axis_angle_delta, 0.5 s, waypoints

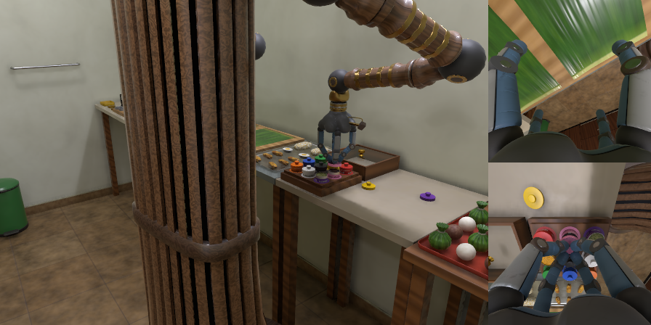R 522 -38 114, 0 0 -100, -57 82 0, 11, tips 0 -15 178, 15 0 178, 0 15 178, -15 0 178. L 616 736 164, 0 0 -100, 0 -100 0, 195, tips 0 110 179, 110 0 179, 0 -110 179, -110 0 179. Base. Camera -667 -752 581, 67 67 -34, 70 -71 -2

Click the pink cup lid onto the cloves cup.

right position: -0.1 0.1 -3.2; gripper: 0.0; thumb: 0.0 1.3 -0.7; index: -2.0 -0.2 -1.2; middle: 0.0 -1.8 -1.1; ring: 1.9 0.0 -1.1
left position: 0.0 0.1 0.0
